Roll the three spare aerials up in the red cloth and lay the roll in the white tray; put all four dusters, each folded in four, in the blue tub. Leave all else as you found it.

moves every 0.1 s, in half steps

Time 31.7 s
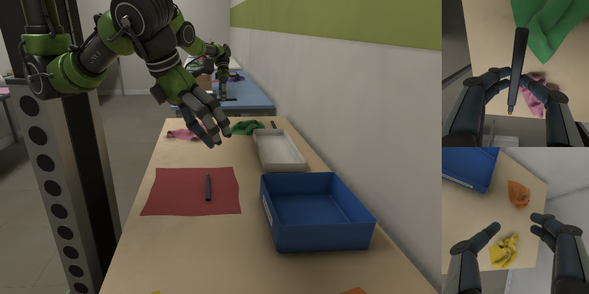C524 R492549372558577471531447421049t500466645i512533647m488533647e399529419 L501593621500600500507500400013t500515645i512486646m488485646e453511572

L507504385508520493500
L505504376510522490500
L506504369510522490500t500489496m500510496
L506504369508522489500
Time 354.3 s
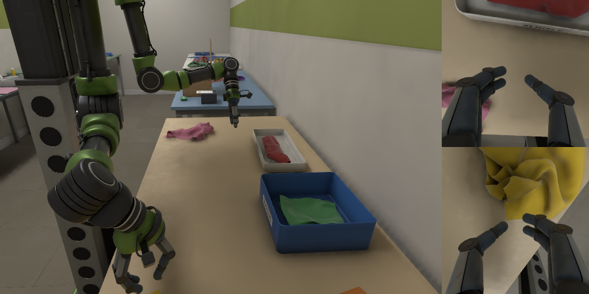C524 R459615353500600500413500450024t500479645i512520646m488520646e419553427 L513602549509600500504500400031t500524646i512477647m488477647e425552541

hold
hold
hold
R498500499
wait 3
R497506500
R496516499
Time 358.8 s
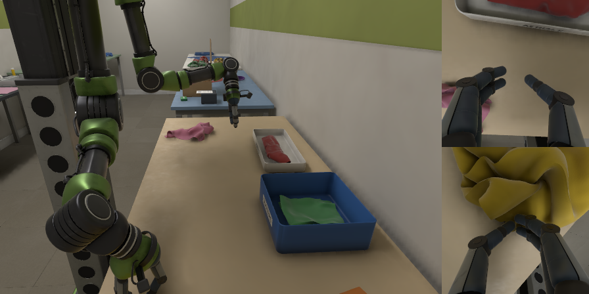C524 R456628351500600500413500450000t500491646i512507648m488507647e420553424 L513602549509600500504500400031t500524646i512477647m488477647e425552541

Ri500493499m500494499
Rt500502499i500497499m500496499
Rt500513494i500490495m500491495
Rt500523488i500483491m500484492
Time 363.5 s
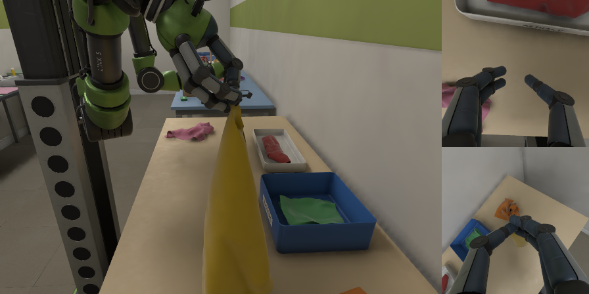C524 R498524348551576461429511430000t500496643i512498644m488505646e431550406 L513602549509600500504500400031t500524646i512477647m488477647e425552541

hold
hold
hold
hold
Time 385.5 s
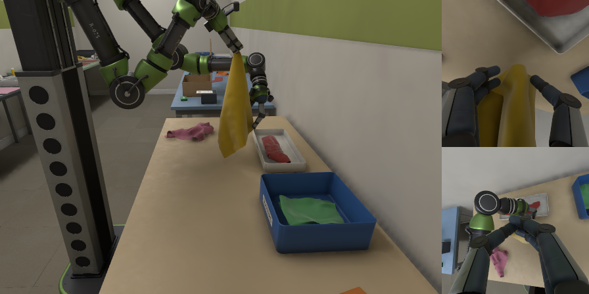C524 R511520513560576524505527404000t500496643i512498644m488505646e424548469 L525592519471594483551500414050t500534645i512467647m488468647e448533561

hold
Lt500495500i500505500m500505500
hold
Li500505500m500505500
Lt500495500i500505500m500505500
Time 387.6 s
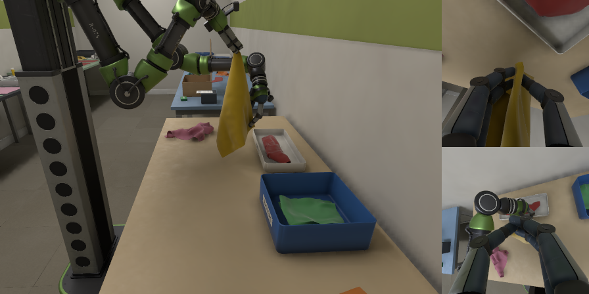C524 R511520513560576524505527404000t500496643i512498644m488505646e424548469 L525592519471594483551500414000t500511646i512493647m488495648e448533561

Lt500493499i500506499m500505499
Lt500496499i500504499m500504498
Lt500486493i500510495m500512494
Lt500476486i500518490m500521489
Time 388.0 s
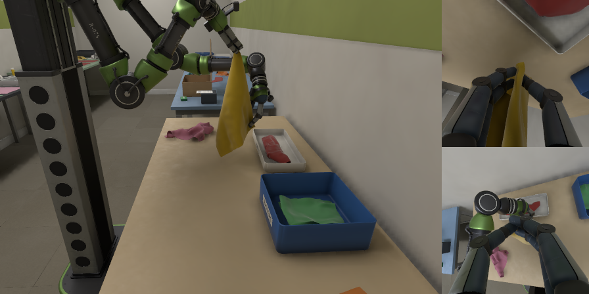C524 R511520513560577524505527404000t500496643i512498644m488505646e424548469 L525592519471594483551500414000t500510647i512495647m488495648e448533561

Lt500469481i500524486m500527485
hold
Lm500525486
hold
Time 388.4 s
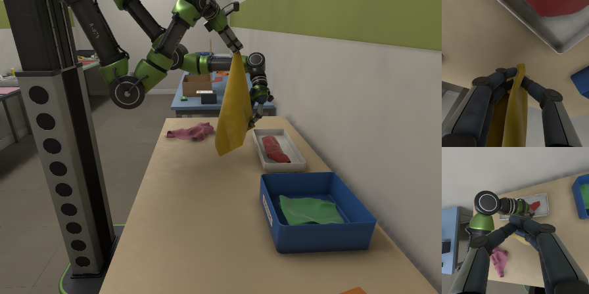C524 R511520513560577524505527404000t500496643i512498644m488505646e424548469 L525592519471594483551500414000t500509645i512496647m488497648e448533561

hold
hold
hold
hold
hold
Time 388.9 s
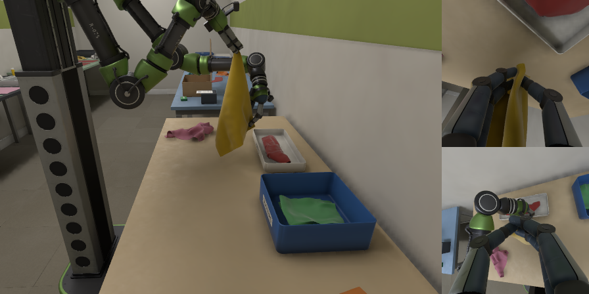C524 R511520513560577524505527404000t500496643i512498644m488505646e424548469 L525592519471594483551500414000t500509645i512496647m488497648e448533561

hold
R498500496 L496496505500502497500
R499504492497500500500 L497494510501504496500
R500508487 L496488519502506491500
R502510484496500499500 L494484525501508488500
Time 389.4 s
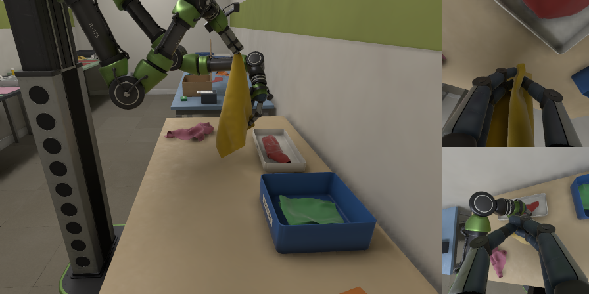C524 R512521512559577524505526404000t500496643i512498644m488505646e424548469 L525591521473595484549499413000t500509645i512496647m488497648e447534562

R504514478494500498500 L493480532502508484500
R505516474493500500500 L493476540503510482500
R506518469491500498500 L493472545504512481500
R506520465490500500500 L494470548504514478500
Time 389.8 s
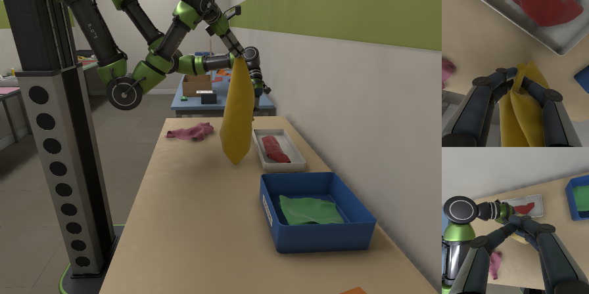C524 R513524507560577521505522403000t500496643i512498644m488505646e423548468 L525587527482598487543496410000t500509645i512496647m488497648e442537564

R508522463490500500500 L494470551504516478500
R508524463490500500500 L493470552505516476500
R508526463490500500500 L493468552505516476500
R506526465490500500500 L493466550505514476500
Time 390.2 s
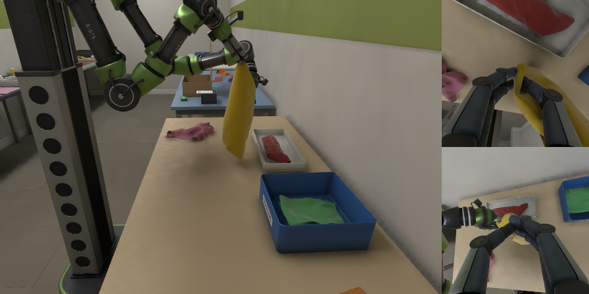C524 R515529501560578516505517402000t500496643i512498644m488505646e422549466 L524582536495599490534493406000t500509645i512496647m488497648e437541567

R506526465492500501500 L493464545505514476500
R508528466492500501500 L493462540505514476500
R510530470490500503500 L491458536508514476500
R510532473489500504500 L492456534508514476500
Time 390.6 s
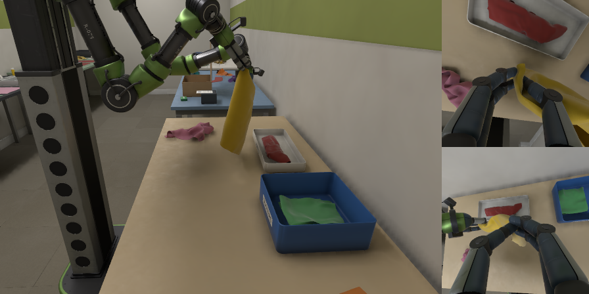C524 R516534495559580512505512401000t500496643i512498644m488505646e421549465 L524576543508599493526492404000t500508645i512496647m488497648e432543570

R509534474491500506500 L492456531510514477500
R510536477491500506500 L492454531510514477500
R510536477492500507500 L492454531510512477500
R510536477492500507500 L490454530508512476500
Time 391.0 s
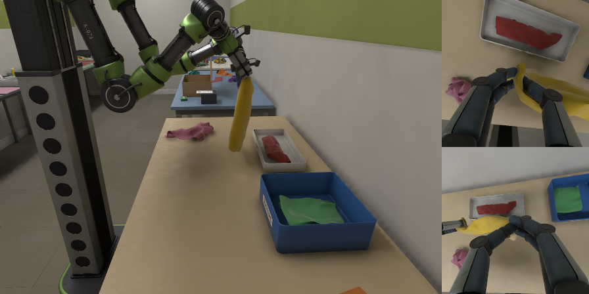C524 R518540491556582508505507400000t500496643i512498644m488505646e421549464 L523569548521598498517494402000t500508645i512496647m488497648e428545571

R510536477492500507500 L491454528508512476500
R510536480492500507500 L491456528510514477500
R509534482492500507500 L492458527510512477500
R508532483492500507500 L494462525508510479500t500472483
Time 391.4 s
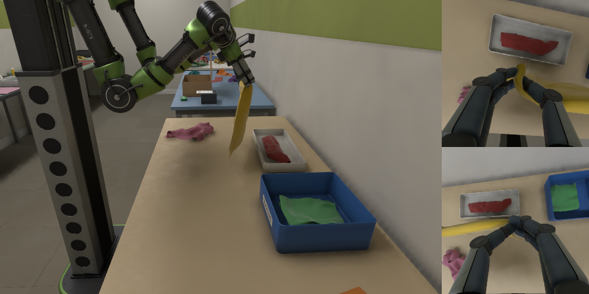C524 R520546488553585505504503400000t500496644i512498644m488505646e421549464 L522562553534594500510497401000t500508645i512496647m488497648e424547572

R506526485494500505500 L493468522508508483500
R504522488495500504500 L494474518505508486500i500522488
R503516490496500502500 L496478515504506491500
R502512491 L497482510503504492500
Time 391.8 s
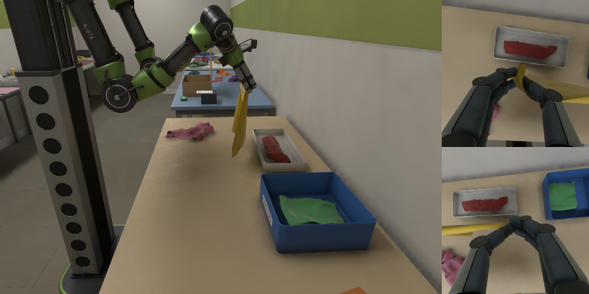C524 R521550486551586503505501400000t500496644i512498644m488504646e421549464 L522557556541591502506499400000t500508645i512496646m488498648e422547573

L497490508
R500502497499502502500
hold
hold
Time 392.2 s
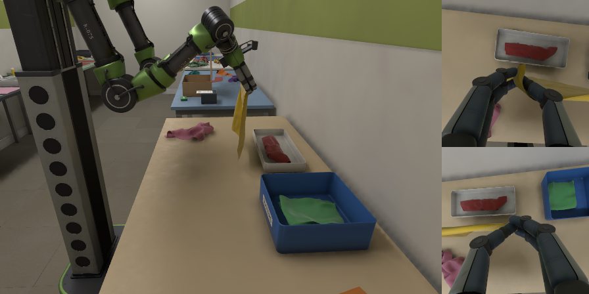C524 R521550486550587502504500400000t500496644i512498644m488504646e421549464 L522557556542591502505500400000t500509645i512496646m488498648e422548573

hold
hold
hold
hold
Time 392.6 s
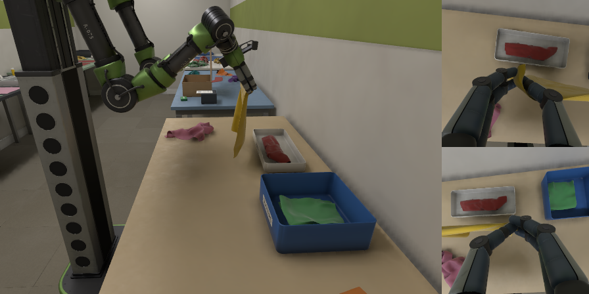C524 R521550486550587502504500400000t500496644i512498644m488504646e422549464 L522557556542591502505500400000t500509645i512496646m488498648e422548573

hold
hold
hold
hold
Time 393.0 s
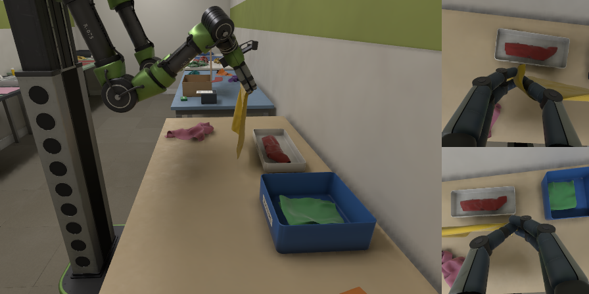C524 R521550486550587502504500400000t500496644i512498644m488504646e422549464 L522557556542591502505500400000t500509645i512496646m488498648e422548573

hold
hold
hold
hold
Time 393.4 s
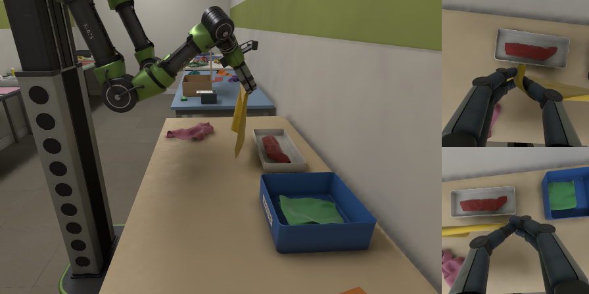C524 R521550486550587502504500400000t500496644i512498644m488504646e422549464 L522557556542591502505500400000t500509645i512496646m488498648e422548573

R497500498
R501506498499500502500 L499506502
R503514500498500506500 L502516501499502502500
R506528502499500512500 L504528501499502504500
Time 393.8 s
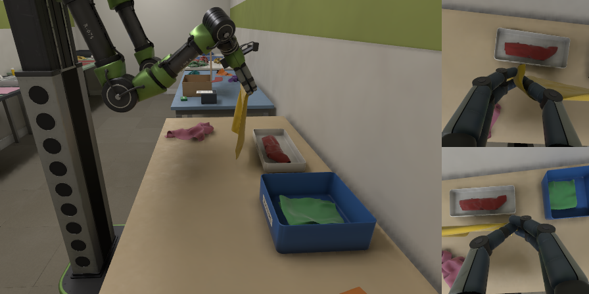C524 R522552486548587502504500400000t500496644i512498644m488504646e422549464 L522558556542591502505500400000t500509645i512496646m488498648e421548573

R505540504498500516500 L507540500500500507500
R492552504498500519500 L503552500498500509500
R474558501498500519500 L494562498500500510500
R453562499500500520500 L474566498499500512500
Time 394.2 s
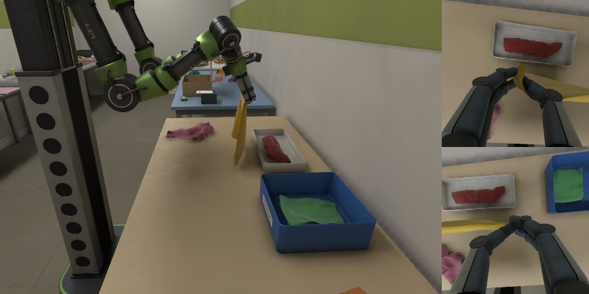C524 R520561486539592501504499400000t500496644i512498644m488504646e423549464 L523567556537593502505500400000t500508645i512496646m488498648e421548573

R438564499500500517500 L455566496499500514500
R428566499500500517500 L442564497499500514500
R426566499500500517500 L440562497499500514500
R427566497500500517500 L438564496499500514500
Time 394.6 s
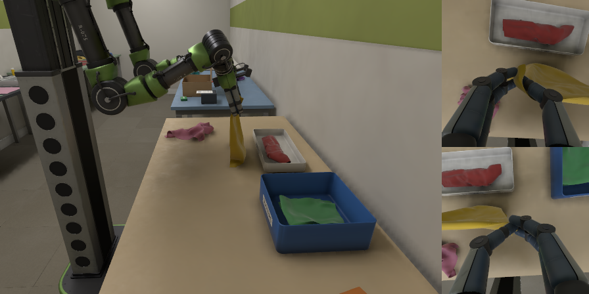C524 R509572486530595501504500400000t500496644i512498644m488504646e414551464 L514578555529596502505500400000t500508645i512496646m488498648e415550573

R427566497500500517500 L440564497499500514500
R427566497498500516500 L440564497499500514500
R427566497498500516500 L438562496499500514500
R427566497499500514500 L437562497499502514500
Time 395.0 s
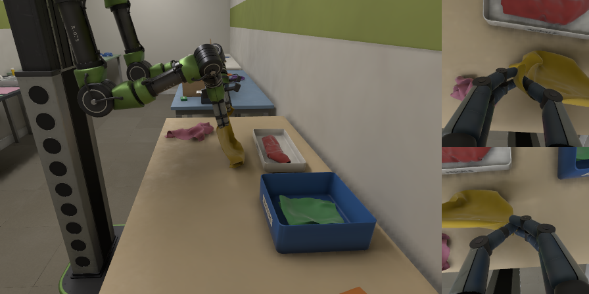C524 R497583486521598500504500400000t500496644i512498644m488504646e404552463 L504588555521598501505500400000t500508645i512496646m488498648e407551573

R427566497499500514500 L437560497498502513500
R427566497499500514500 L435560496499500512500
R427566497499500514500 L435560496499500512500
R427568497500500513500 L435558496500500513500
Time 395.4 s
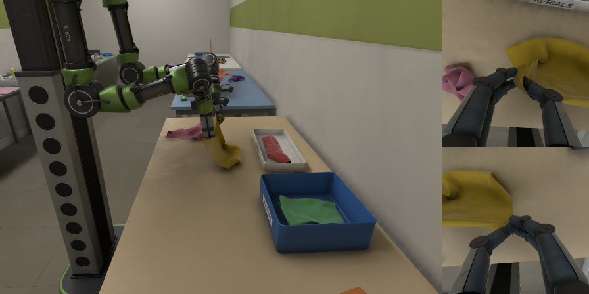C524 R485594486513599500504500400000t500496644i512498644m488504646e395553462 L493599554515599501504500400000t500508645i512496646m488498648e399552573

R427568497500500513500 L434558498499500514500
R427568497499500512500 L434558498500500513500
R428568496499500512500 L435558496499500512500
R430568497499500512500 L434558495499500512500
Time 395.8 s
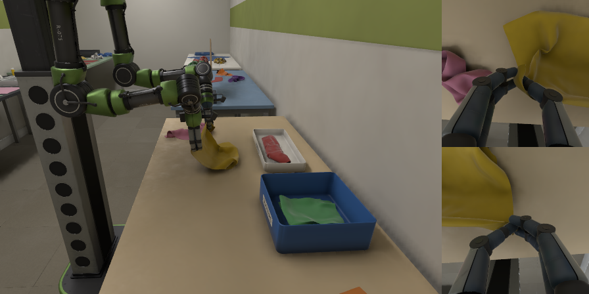C524 R473605485506600500504500400000t500496644i512498644m488504646e385552462 L483608554507600500505500400000t500508645i512496646m488498647e392553573

R427568497499500512500 L434558495499500512500
R424564498500500510500 L430556497499500512500
R422560497500500507500 L430552497500500510500
R425552496 L431544498
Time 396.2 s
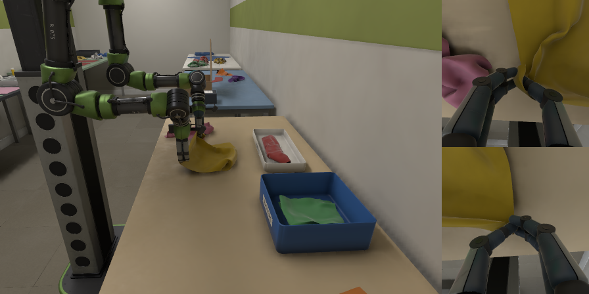C524 R461616485501600500504500400000t500496644i512498644m488504646e377551461 L472618553501600500505500400000t500508645i512496646m488498647e385553573

R430544497 L434536498
R438534496 L444526498
R447528497 L451520498
R460522497 L463516500
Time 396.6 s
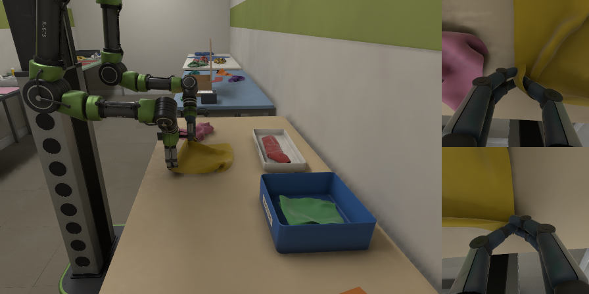C524 R451622484501600500504500400000t500496644i512498644m488504646e368549460 L462622553500600500505500400000t500509645i512496646m488498647e377552573

R471516498 L473512500
R481510498 L483506500
hold
hold
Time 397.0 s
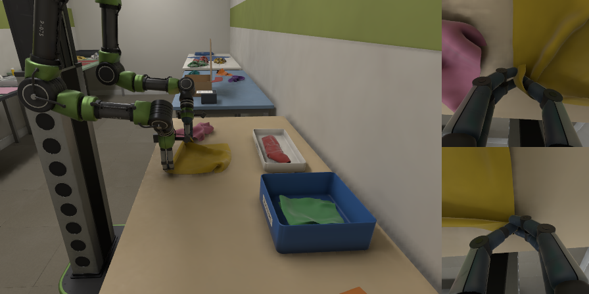C524 R448623484501600500504500400000t500496644i512498644m488504646e365548460 L460623552500600500505500400000t500509645i512496646m488498647e374551574

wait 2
R504494501 L503494500
R510486500 L507488500498500499500
R520476500500500497500 L516480502500500497500
R527468500 L520472503499500494500
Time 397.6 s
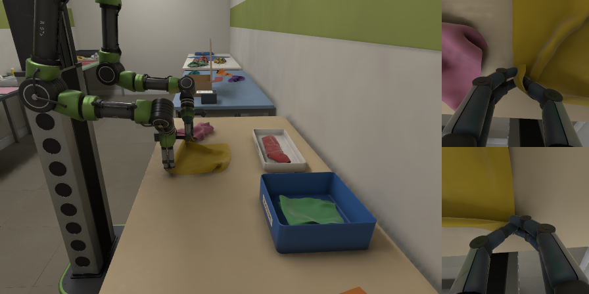C524 R450622484501600500504500400000t500496644i512498644m488504646e366548460 L461622552501600500505500400000t500509645i512496646m488498647e375551573

R534460501501500496500 L528464503499500494500
R542452501499500494500 L533456502500500493500
R549444502500500493500 L540450503500500493500
R554438501500500493500 L542446504500500490500
